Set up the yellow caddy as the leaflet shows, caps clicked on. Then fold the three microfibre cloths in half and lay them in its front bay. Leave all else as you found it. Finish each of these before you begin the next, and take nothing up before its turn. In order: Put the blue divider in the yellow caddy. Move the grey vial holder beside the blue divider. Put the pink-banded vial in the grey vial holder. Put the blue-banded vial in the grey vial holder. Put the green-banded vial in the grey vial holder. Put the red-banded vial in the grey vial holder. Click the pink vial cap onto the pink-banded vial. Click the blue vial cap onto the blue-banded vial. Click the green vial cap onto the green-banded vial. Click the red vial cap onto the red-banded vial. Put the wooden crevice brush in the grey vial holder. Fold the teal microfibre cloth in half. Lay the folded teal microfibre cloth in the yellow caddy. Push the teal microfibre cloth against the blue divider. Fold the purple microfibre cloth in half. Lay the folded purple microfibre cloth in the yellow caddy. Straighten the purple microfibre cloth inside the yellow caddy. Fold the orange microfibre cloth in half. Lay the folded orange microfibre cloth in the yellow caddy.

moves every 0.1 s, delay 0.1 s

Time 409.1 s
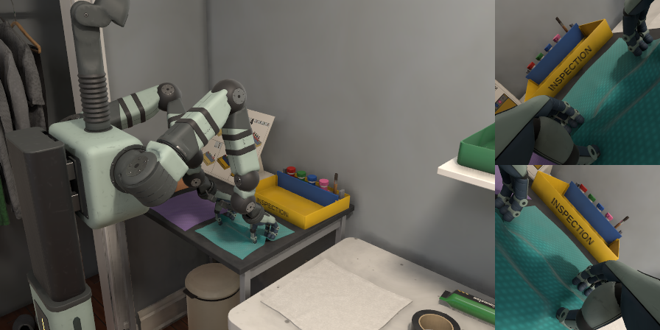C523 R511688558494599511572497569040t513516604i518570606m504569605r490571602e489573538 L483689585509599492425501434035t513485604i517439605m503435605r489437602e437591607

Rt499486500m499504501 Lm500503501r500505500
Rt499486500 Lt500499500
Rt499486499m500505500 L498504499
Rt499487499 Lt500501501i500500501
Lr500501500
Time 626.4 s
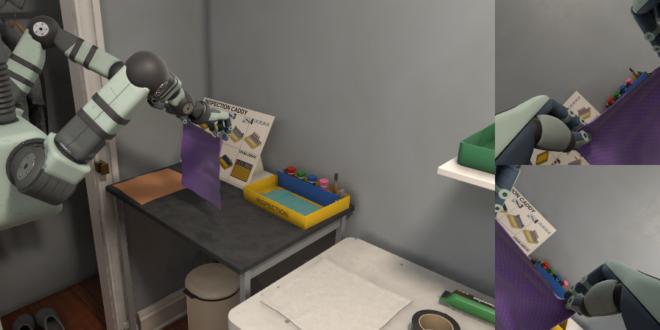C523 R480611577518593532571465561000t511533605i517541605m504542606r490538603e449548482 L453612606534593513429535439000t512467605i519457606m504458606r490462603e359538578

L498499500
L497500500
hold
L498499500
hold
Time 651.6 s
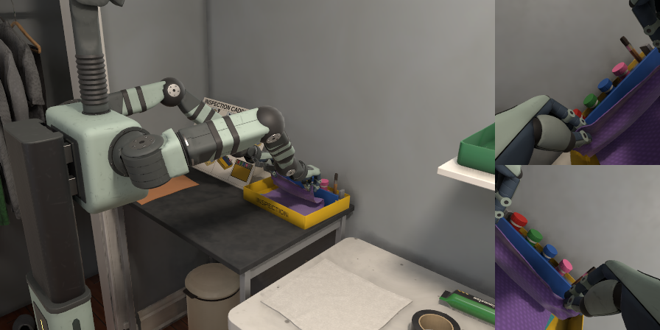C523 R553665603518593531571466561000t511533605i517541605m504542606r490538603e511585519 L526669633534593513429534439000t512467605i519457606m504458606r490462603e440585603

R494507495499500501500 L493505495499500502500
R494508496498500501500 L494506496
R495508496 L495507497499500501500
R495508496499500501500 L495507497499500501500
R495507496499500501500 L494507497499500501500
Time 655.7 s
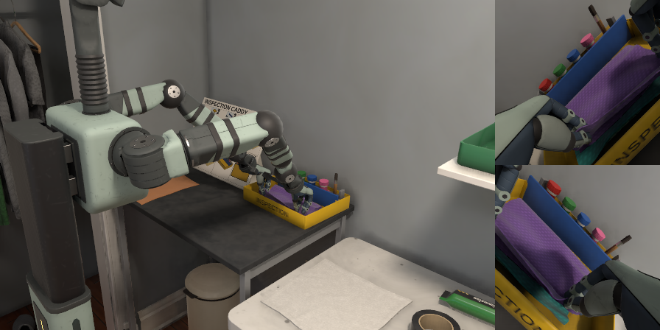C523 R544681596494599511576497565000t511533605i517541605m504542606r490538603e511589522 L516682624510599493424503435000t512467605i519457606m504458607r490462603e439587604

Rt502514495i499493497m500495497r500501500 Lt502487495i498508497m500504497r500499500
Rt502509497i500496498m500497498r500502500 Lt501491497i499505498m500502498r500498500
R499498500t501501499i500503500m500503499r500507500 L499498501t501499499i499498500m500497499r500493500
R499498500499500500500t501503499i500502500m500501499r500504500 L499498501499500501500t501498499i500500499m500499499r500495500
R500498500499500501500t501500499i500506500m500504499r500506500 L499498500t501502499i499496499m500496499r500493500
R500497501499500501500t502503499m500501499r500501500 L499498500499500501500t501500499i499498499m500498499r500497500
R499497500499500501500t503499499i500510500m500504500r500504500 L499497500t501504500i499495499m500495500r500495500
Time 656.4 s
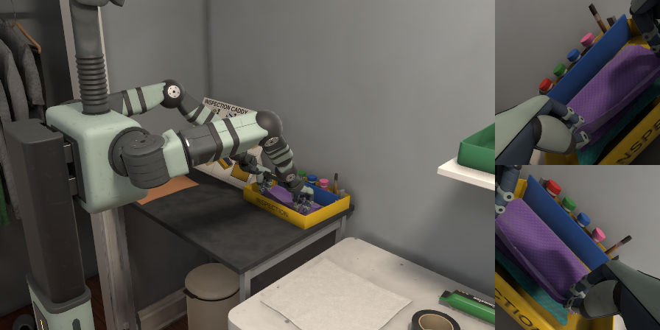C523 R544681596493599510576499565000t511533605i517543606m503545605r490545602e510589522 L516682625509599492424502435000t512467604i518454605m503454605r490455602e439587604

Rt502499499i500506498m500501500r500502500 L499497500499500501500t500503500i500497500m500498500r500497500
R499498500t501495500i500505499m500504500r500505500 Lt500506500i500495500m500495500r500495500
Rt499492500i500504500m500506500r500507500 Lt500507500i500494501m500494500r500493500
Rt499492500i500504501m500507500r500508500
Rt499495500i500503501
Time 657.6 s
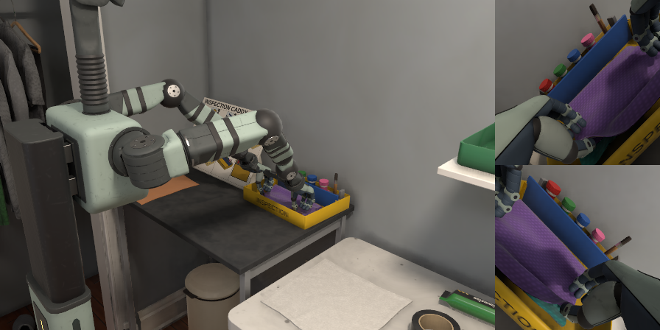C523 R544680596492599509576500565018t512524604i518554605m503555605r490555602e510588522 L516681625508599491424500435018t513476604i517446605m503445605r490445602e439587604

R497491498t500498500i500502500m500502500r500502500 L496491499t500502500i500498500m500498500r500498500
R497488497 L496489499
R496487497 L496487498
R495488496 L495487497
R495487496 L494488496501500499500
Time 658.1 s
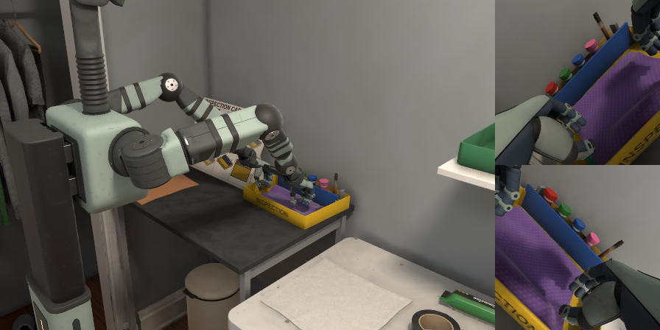C523 R543674595492599509576500565022t512522604i518557605m503557605r489557602e510584520 L515676624508599491424500435022t513478604i517443606m503443605r490443602e438582604

R494488496501500499500 L494488496e496492502
R494488496 L494488496501500499500e496493503
R494488496501500499500 L494488497501500499500
R494487496t501498500i500502500m500502500r500502500 L495488496501500499500t500502500i500498500m500498500r500498500
R494488495500500499500 L495488496
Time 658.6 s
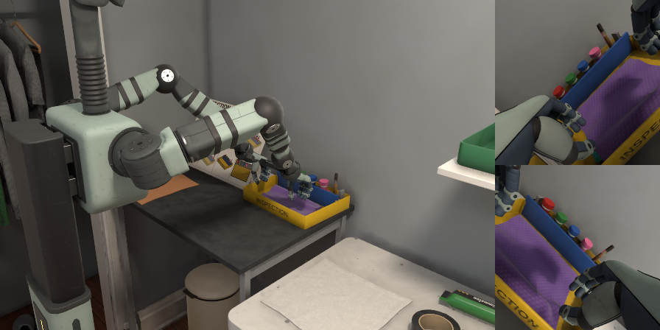C523 R540668593494599511576497565022t512522604i518557605m503557605r489558603e510579517 L512669622510599493424503435022t513478604i517443606m503443605r490443602e435576605

R495488495i500502500e501496494 L494488496500501499500
R495488496501500499500t500497500i500503500m500503500r500503500 L494488497t500503500i500497500m500497500r500497500
R494488496m500502500r500502500 L494489497501500499500t500502500i500498500m500498500r500499500
R494488495t500496500i500504500m500504500r500504500 L494488497t500504500i500496500m500496500r500496500
R494488495t500498500i500502500m500502500r500502500 L494488497t500502500i500499500m500499500r500499500
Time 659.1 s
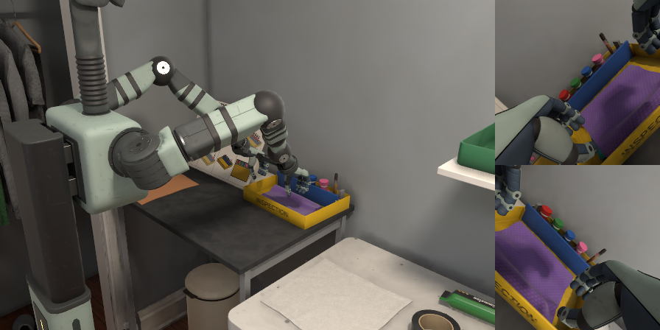C523 R538662590495599512576496565029t513518604i518561605m503561605r489561603e511574512 L510663620511599494424505435029t512481604i517440606m503440605r489439602e433570605

R495490496t500496500i500504500m500504500r500504500 L495489498t500504500i500496500m500496500r500496500
R496491497t500498500i500501500m500502500r500501500 L495491498t500502500i500499500m500499500r500499500
R496493498500500499500t500496500i500503500m500503500r500503500 L496493498t500504500i500496500m500496500r500496500
R497494498 L497495498m500498500
hold
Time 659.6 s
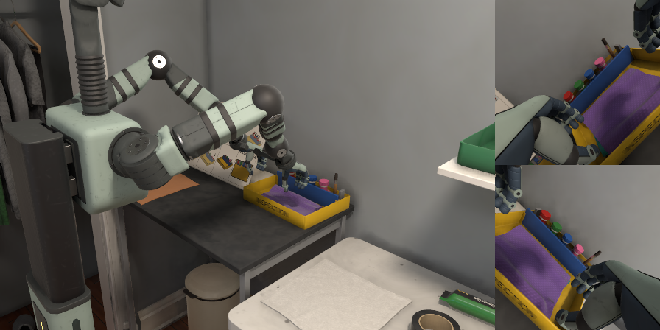C523 R536658589496599512576495565038t513514604i518565605m503565605r489565603e510570510 L508659619511599494424505435038t512486604i517436606m503435605r489435602e431565604

hold
hold
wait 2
R498500502 L498499500
R498501504500500501500t500499500i500502500m500501500r500501500 L496498501m500499500
R499503506499500501500 L495498503
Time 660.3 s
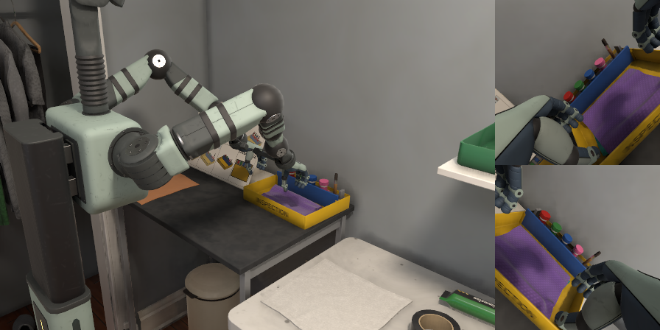C523 R536657589496599512575495565040t512513604i518566605m503566605r489566603e510570510 L508658619511599494424505435040t512487604i517434606m503435605r489434602e431564604

R499504508t500498500m500502500r500502500 L495499504
R498505510498500501500i500502500m500502500r500502500 L494499504
R499505511i500501500 L492498504
R499506511498501501500t500497500i500502500m500502500r500502500 L492498505
R498505511498501502500t500498500 L493498505t500501500i500499500r500499500
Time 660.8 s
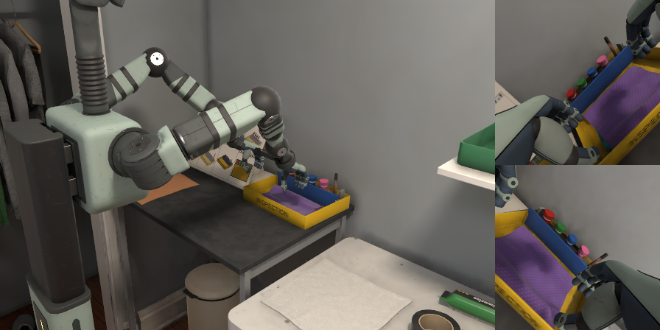C523 R536661594494599509576499565044t512511604i518568605m503568605r489569603e509573516 L505658621511599494424505435041t512487604i517434606m503434605r489434602e429563606

R498506511498500502500t500497500i500503500m500503500r500503500 L493498505
R499506511t500499500i500501500m500501500r500501500 L493498504m500499500
R499506511498500501500t500497500i500503500m500503500r500503500 L493498504
R499506511498500501500t500499500i500501500m500501500r500501500 L493498504500500499500
R499506511498500501500t500496500i500503500m500504500r500504500 L492498504
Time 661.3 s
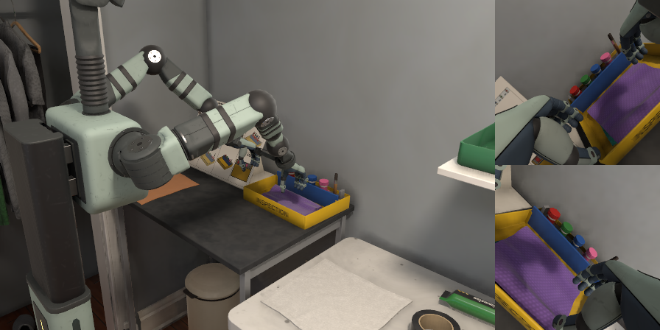C523 R536664600491599505576504565051t512508604i518571605m503571605r489572603e507577523 L502657624512599494424505435042t512488604i517433606m503433605r489433602e426562608

R498506511498500501500t500499500i500501500m500501500r500501500 L493498504t500501500i500499500r500499500
R498506511498500501500t500496500i500504500m500504500r500504500 L493498504
R499506511499500501500t500499500i500501500m500501500r500500499 L493498505m500499500
R500508507t500496500i500504500m500504500r500504500 L493498505
R501510504500500500500t500499500i500501500m501500500r500501500 L493498504
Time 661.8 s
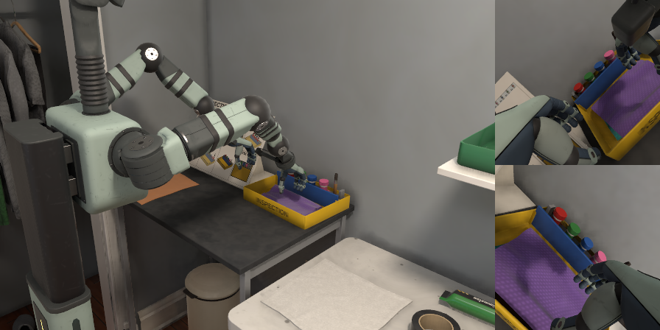C523 R536668607488599502576508565057t512504604i518574605m503575605r489574602e503582531 L499656627512599494424506435044t512489604i517433606m503433605r489432602e423560610

R502512502t500496500i500504500m500503500r500504500 L493498503
R502512501500500500500t501499500i500501500m500501500r500501500 L493498503t501501500i500499500m500499500r500499500
R501512501t501496500i500503500m500504500r500504500 L493498503
R501512500t500499500i499500500m500501500r500501500 L492497503t500502500i500499500r500498500
R500513499t500497500i500503500m500503500r500503500 L492497502i500498500m500499500
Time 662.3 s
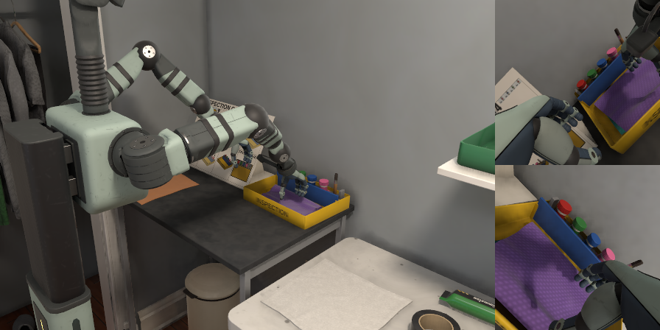C523 R537675608488599502576508565065t513501604i518578605m503578605r489579602e502588534 L495656629512599494424505435045t513489604i517432606m503431605r489431602e421559611

R499512499t500499500i500501500m500501500r501500500 L492497502
R499511499t500498500i500502500m500502500r500502500 L493498501t500501500m500498500r500499500
R499509499 L494498501t500501500i500499500
R499507499 L495498500t500501500r500499500
R499504500 L496498500
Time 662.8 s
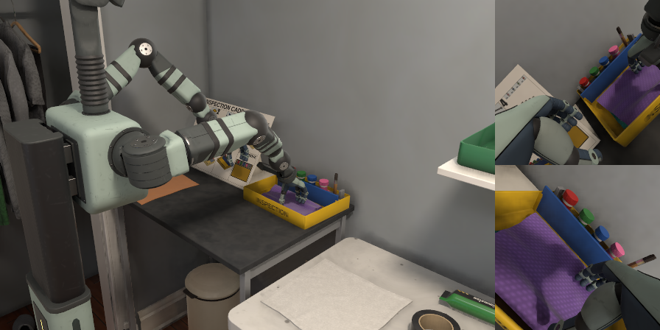C523 R537682608488599502576508565069t513498604i518580605m503580605r489581602e502593535 L492655630512599494424506435049t512491604i517430606m503430605r489430602e418557613

R499501500
hold
hold
R499499498
hold
hold
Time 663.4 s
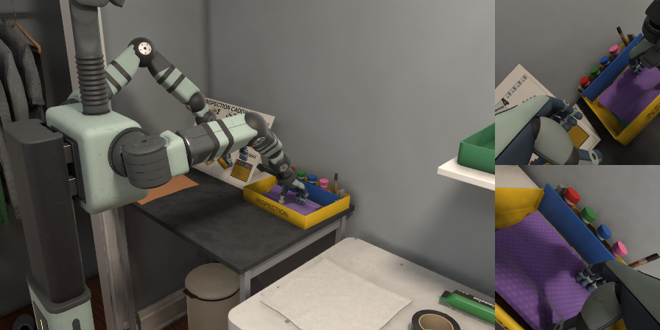C523 R537683608488599502576508565069t513498604i518580605m503580605r489581602e502594536 L492655630512599494424506435049t512491604i517430606m503429605r489429602e417557613

L500500498
hold
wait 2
Rt500499500i500501500m500501500r500501500
R500499500
Rt500498500i500502500m500503500r500502500
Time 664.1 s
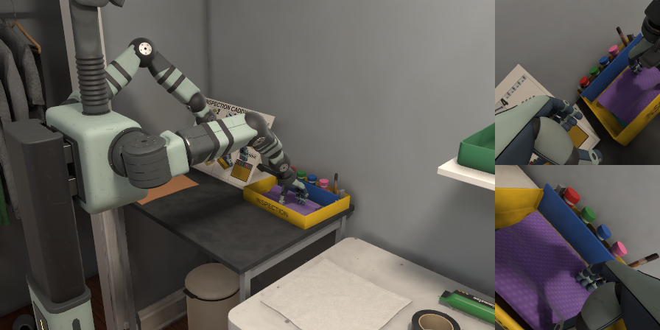C523 R537682608488599502576508565070t513498604i518581605m503581605r489581602e502594536 L492655630512599494424506435049t512491604i517430606m503429605r489429602e418557613

R500499500t500497500i500503500m500503500r500503500
R501499501i500502500r500502500
R502499501t500496500i500504500m500504500r500505500
R503499501t500498500i500502500m500502500r500502500
R502499501t500496499i500504499m500505500r500505500
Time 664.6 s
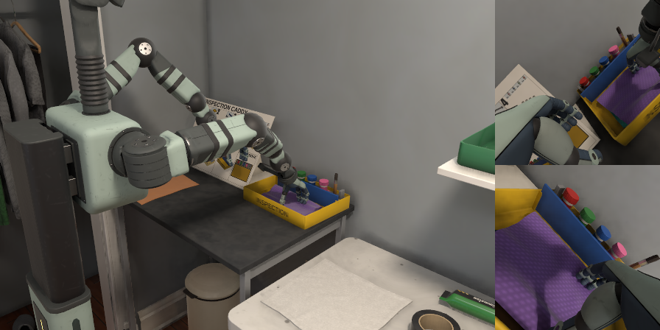C523 R538682609488599502576508565078t512494604i518585605m503584605r489585603e501595536 L492655630512599494424506435049t512491604i517430606m503429605r489429602e418557613

R502499502m500504500
R502499502
R502499501
R502499501
R502499501
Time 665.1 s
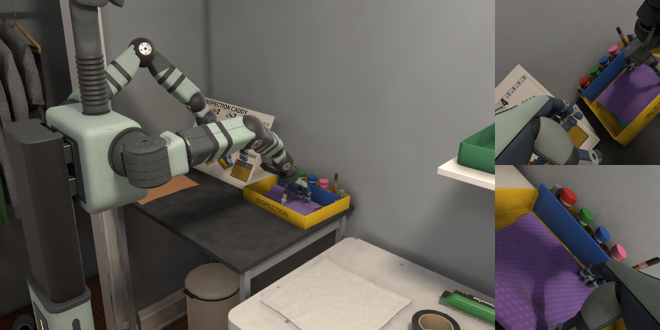C523 R540682611488599502576508565080t512490603i518589604m503589605r489590603e500597538 L492655630512599494424506435049t512491604i517430606m503429605r489429602e418557613

R501499501
R501499501
hold
hold
hold
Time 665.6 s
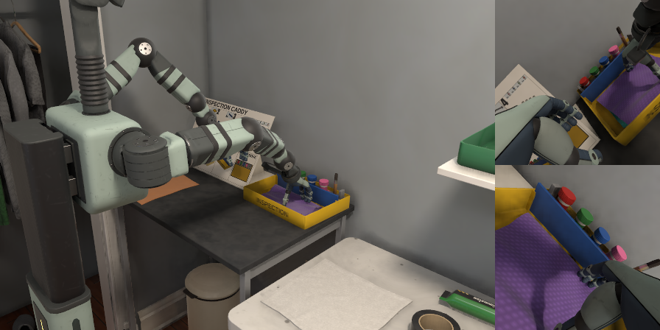C523 R541682612488599502576508565080t512490603i518589604m503589605r489590603e499599539 L492655630512599494424506435049t512491604i517430606m503429605r489429602e418557613

hold
hold
hold
hold
R500499498
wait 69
R499500498
hold
R499500498
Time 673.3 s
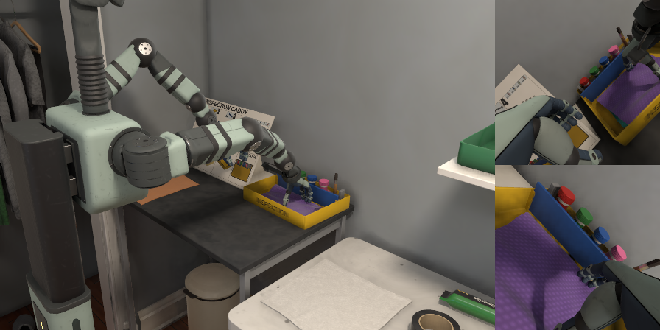C523 R542683611488599502576508565080t512490603i518589604m503589605r489590603e499599539 L492655630512599494424506435049t512491604i517430606m503429605r489429602e418557613

R499500499
R499500499
R498500499
hold
R498500498
R499501499
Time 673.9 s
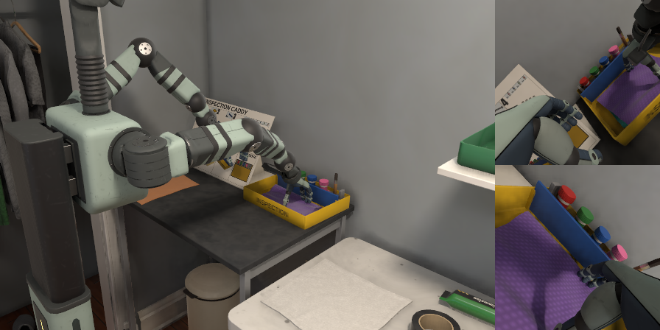C523 R542683611488599502576508565080t512490603i518589604m503589605r489590603e499599539 L492655630512599494424506435049t512491604i517430606m503429605r489429602e418557613

R501500500
R501500501
R502500501
R502500500
R502500500
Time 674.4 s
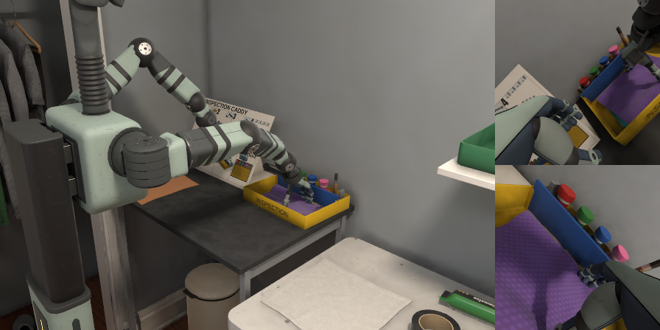C523 R543684612488599502576508565080t512490603i518589604m503589605r489590603e498601540 L492655630512599494424506435049t512491604i517430606m503429605r489429602e418557613

R501500501m500501500
R500500501
R501500500
R501500500
R500500500m500501500
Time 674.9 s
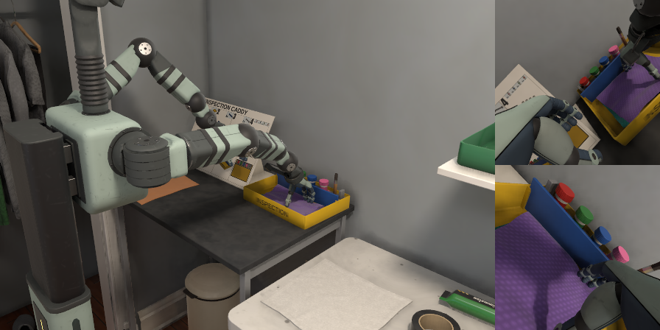C523 R544684613488599502576508565080t512490603i518589604m503589605r489590603e497604541 L492655630512599494424506435049t512491604i517430606m503429605r489429602e418557613

hold
hold
R499499498m501502500
hold
hold
Rm500501499
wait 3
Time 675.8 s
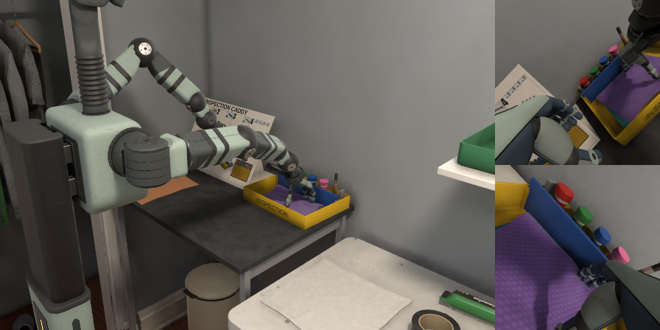C523 R545684614488599502576508565080t512490603i518589604m504590605r489590603e496605542 L492655630512599494424506435049t512491604i517430606m503429605r489429602e418557613

hold
hold
Rr501500499
Rm499500501
hold
hold
hold
hold
hold
hold
hold
hold
hold
hold
Rm500500499
hold
hold
hold
Rm501500500
hold
Rm500500501
Rr499500501
Rm500499501
hold
hold
hold
hold
hold
hold
hold
hold
hold
Rm500500499
hold
hold
Rm499500500
hold
Rm500500501
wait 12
Rm500500499
hold
hold
hold
hold
Rm500500501
hold
hold
R498497498
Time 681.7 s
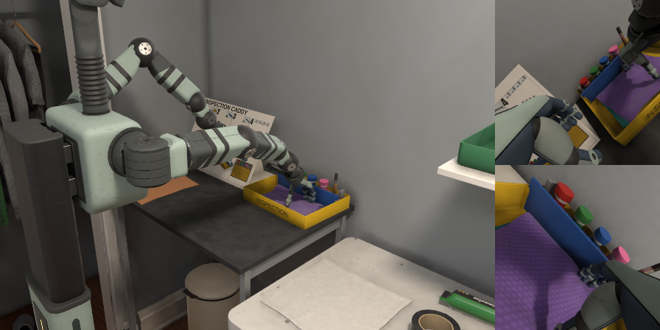C523 R545684614488599502576508565080t512490603i518589604m503590605r489590603e496605542 L492655630512599494424506435049t512491604i517430606m503429605r489429602e418557613

R497495498
R497493497
R496491497t500501501i500499501m500498500r500498500
R495489497t501500500i500501500m500499500r501500500
R494489497t500501501i500499501m500498500r500499500
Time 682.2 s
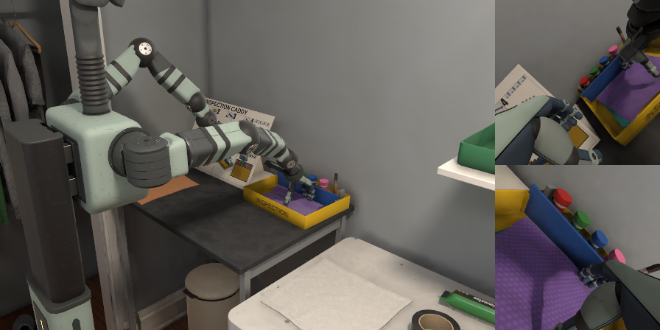C523 R543681614488599502576508565080t512490603i518589604m503589605r489589603e497601541 L492655630512599494424506435049t512491604i517430606m503429605r489429602e418557613

R491492498m500499500
R488495498t500503501i500498501
R487496499t500503501r500498500
R487495499t500510502i500496501m500497500r500497500
R487496499t500502500i500498500r500499500
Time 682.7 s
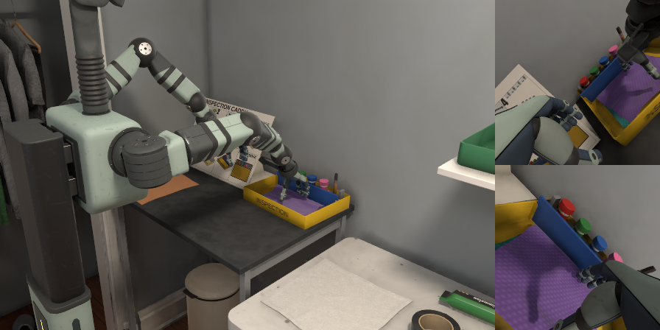C523 R538678613488599502576508565080t513493604i518586605m503588605r489587603e499595539 L492655630512599494424506435049t512491604i517430606m503429605r489429602e418557613

R487497498t500504501i500499500m500499500r500497499
R490502499t500510501i500495501m500497500
R494508499t500499500i500499500r500499500
R495511499t500501500i500499500m500499500r500499500
R496509499t500494498i500502499m500499500
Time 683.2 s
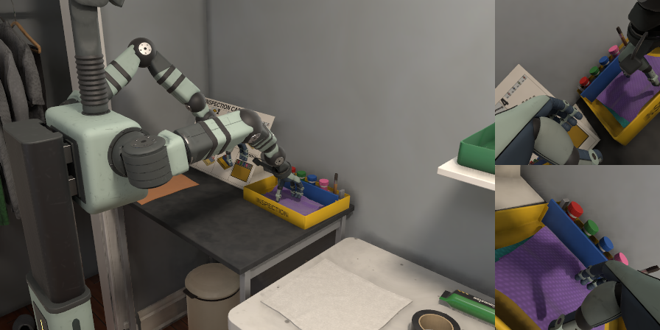C523 R534680613488599502576508565069t513500606i517581606m503583605r489584602e499593539 L492655630512599494424506435049t512491604i517430606m503429605r489429602e418557613

R497506499t500498500i500501500
R498504499t500505501i500497501m500497500
Rt500498500i500500499m500499500
Rt500498499i500501499
Ri500502499m500501500
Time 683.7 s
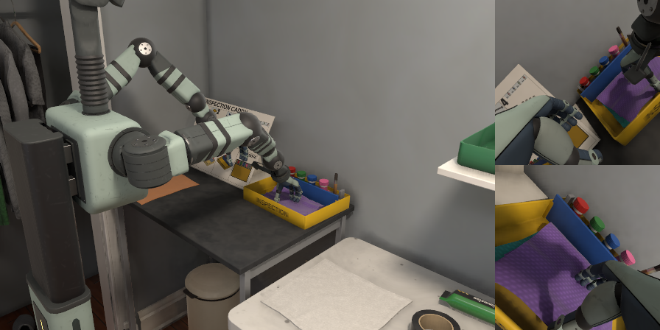C523 R533683613488599502576508565069t513499606i517581606m503582605r489583602e498596540 L492655630512599494424506435049t512491604i517430606m503429605r489429602e418557613

hold
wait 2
R499500499
hold
hold
R499500498
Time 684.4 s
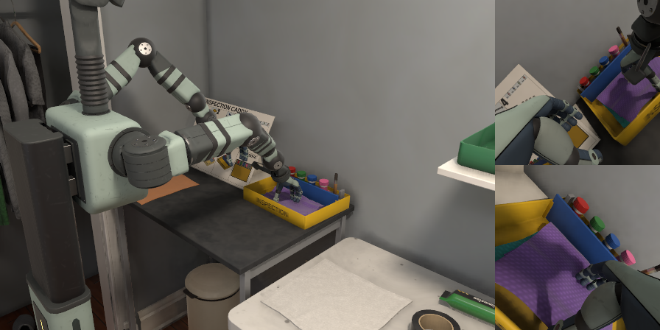C523 R533683614488599502576508565073t513496605i518582605m503582605r489583602e498596540 L492655630512599494424506435049t512491604i517430606m503429605r489429602e418557613

hold
R499500499
R499500499
hold
R499500499
R500500500
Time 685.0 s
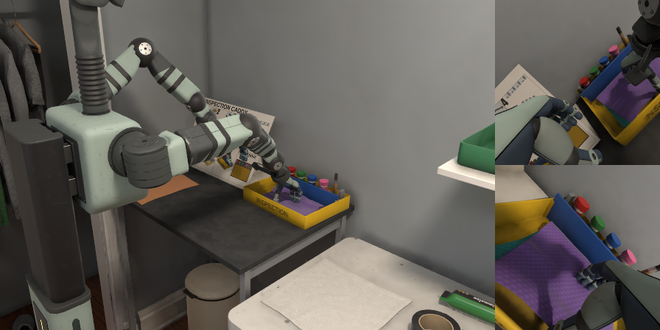C523 R533683613488599502576508565073t513496605i518582605m503582605r489583602e498596540 L492655630512599494424506435049t512491604i517430606m503429605r489429602e418557613

R501500501
R502500501
R502500501
R501500501
R502500501
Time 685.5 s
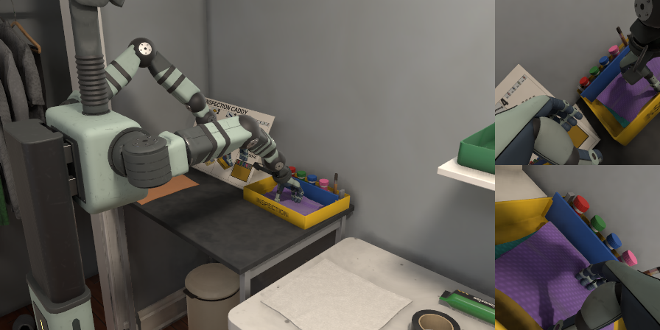C523 R534684614488599502576508565073t513496605i518582605m503582605r489583602e497598541 L492655630512599494424506435049t512491604i517430606m503429605r489429602e418557613

R502500501
R502500501
R502500501
R502500501m500501500
R501500501
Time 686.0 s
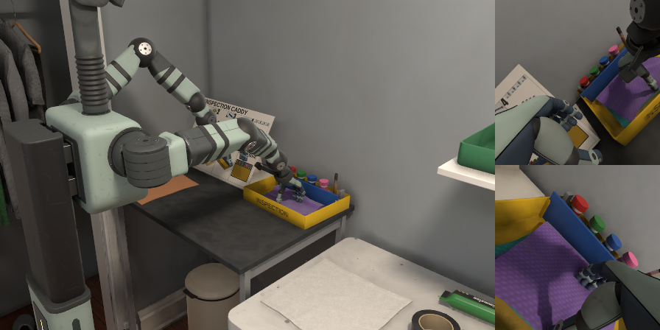C523 R536684616488599502576508565073t513496605i518582605m503582605r489583602e496600542 L492655630512599494424506435049t512491604i517430606m503429605r489429602e418557613

R502500501m500502500
R502500501
R501500501
R501500500m500503500
hold
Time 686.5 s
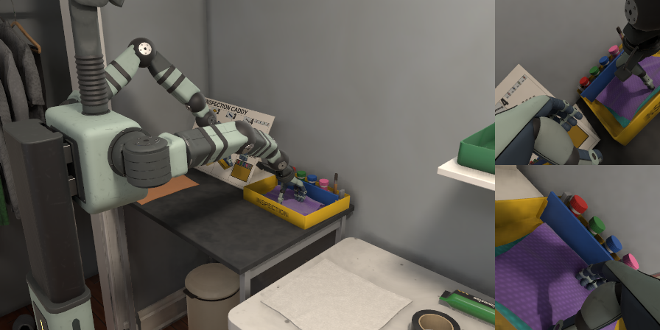C523 R537684617488599502576508565073t513496605i518582605m503581605r489583602e494603544 L492655630512599494424506435049t512491604i517430606m503429605r489429602e418557613

R499500498
Rm500504500
hold
hold
R499498498m499504500 L500500500t500501500i500499500r500499500
R499495497 L502501502500499501500t500502500m500499500
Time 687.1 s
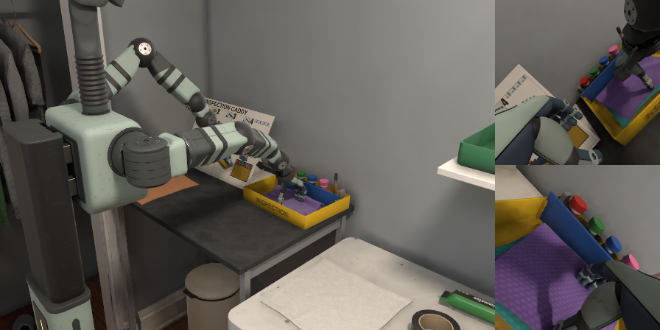C523 R537684617489599502576508565073t513496605i518582605m504582605r489583602e494603544 L492655630512599494424506435049t512491604i517430606m503429605r489429602e418557613

R499491497 L504503503500499502500i500498500m500498500r500498500
R499489496m501500500 L505504503500500502500i500499500r500499500
R500487494m501498500 L506505503500500503500t500502500i500498500m500498500r500498500
R500486492r500499500 L508505503500500503500
R501487491m500498500 L509505501499500502500t500503500i500497500m500498500r500497500
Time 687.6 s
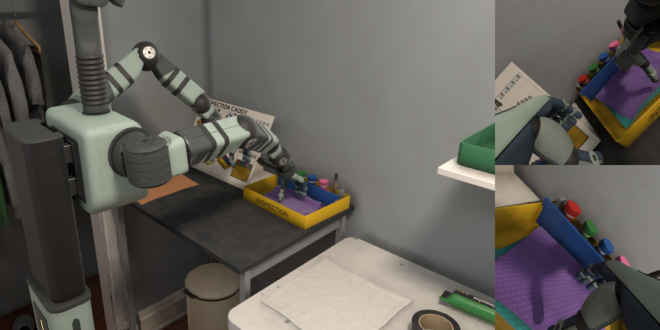C523 R538680616488599502576508565074t513496605i518582605m504584605r489583602e496598542 L495657632508599494425502434054t512494604i518428606m503427605r489427602e421559612

R502489489501500500500t500501500i500499500 L509506499499500501500t500501500i500499500r500499500
R503489488m500498500 L510505498500500501500t500502500i500498500m500498500r500498500
R503489488501500500500 L510506498500500502500
R503489488501500499500 L510505498499500502500t500503500i500498500m500498500r500498500
R503489488i500499500r500499500 L509506498t500502500
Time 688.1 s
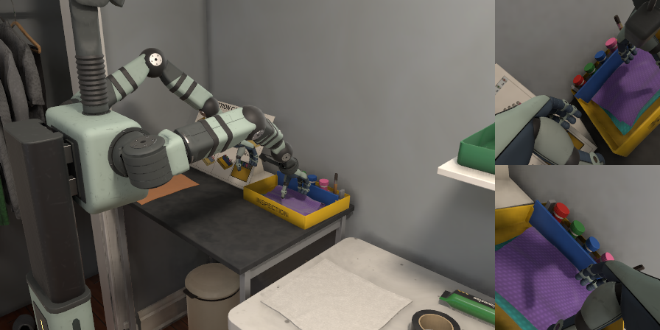C523 R539674611489599503576506565072t513497605i518581605m504582605r489582602e501590536 L500661632505600492424498435058t512496604i518425606m503425605r489425602e426564611

R503489488501500500500 L509505499499500501500t500503500i500498500m500498500r500498500
R503490488501500500500 L510506499t500501500
R503489489501500499500t500501500m500499500 L510505499500500501500t500502500i500498500m500498500r500498500
R503490488501500499500i500499500m500498500r500499500 L509505498500500501500
R501491487501500499500t500504500i500497500m500499500 L509505497499500501500t500502500i500498500m500498500r500498500
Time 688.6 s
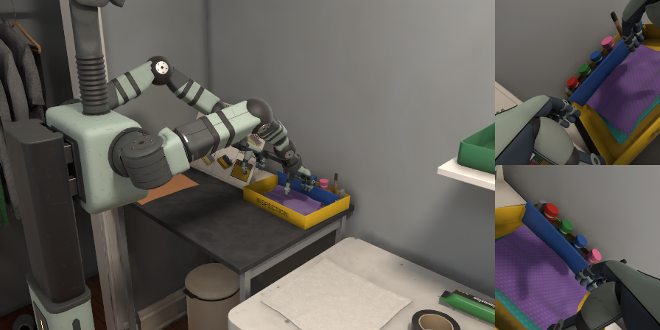C523 R542668605490599505576504565070t513498605i517580605m504581605r489582602e504583530 L506664632502600491424496435064t512499604i518423606m503423605r489422602e430570609

R500493486502500499500t500501500i500499500m500499500r500498500 L509506496
R500493485502500498500t500503500i500498500m500499500 L509506495
R500493485502499498500t500501500i500499500m500498500r500498500 L508505496500500500500
R499494486502499499500t500503500i500497500m500499500 L508505496500500501500
R499494486502500499500t499500500i500499500m500498500r500498500 L508506496t500501500m501499500r500499500
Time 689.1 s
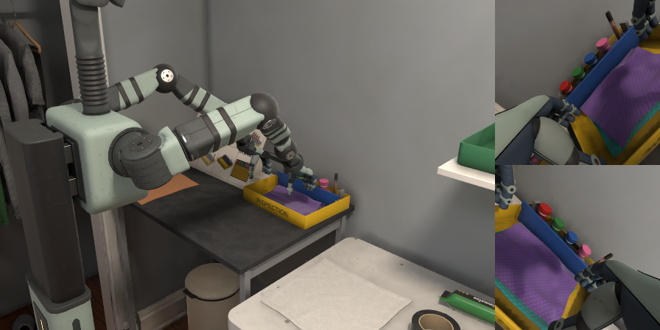C523 R543665597493599509575500566064t513501605i517578605m504579605r490579602e508578522 L512668630501599490425494435067t512500604i518421606m503421605r489421602e435576606

R499494485502501498500t499500500r500499500 L508505496
R499493485502500498500t500500499r500498500 L508505496499500500500i500499499
R499494486501500498500t500501500m500499500r500499500 L508505497
R500493486501500498500i500499500m500498500r500498500 L509506496i500499500m500499500
R499494486502500498500r500499500 L509506496500500500500
